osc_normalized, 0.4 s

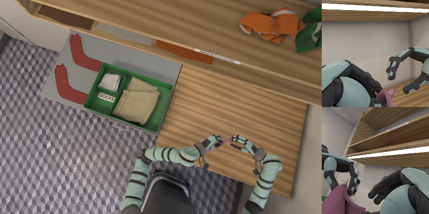R 609 -106 1112, -6 83 -56, 52 51 69, 23, tips 13 22 104, 18 57 105, 3 58 105. L 582 -48 1112, 21 -72 -66, -94 4 -34, 3, tips 12 -31 105, 18 -48 105, 3 -46 105. Base. Camera 455 220 2073, 19 8 -98, 38 -93 0

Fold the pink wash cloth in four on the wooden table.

[-0.003, 0.035, -0.027, 0.000, 0.000, 0.000, 0.43, 0.000, 0.000, 0.000, 0.000, 0.000, 0.000, 0.000, 0.000, 0.000, 0.000, 0.000, 0.000, 0.000, 0.000, 0.000, 0.98, 0.000, 0.000, 0.000, 0.000, 0.000, 0.000, 0.000, 0.000, 0.000, 0.000, 0.000, 0.000]
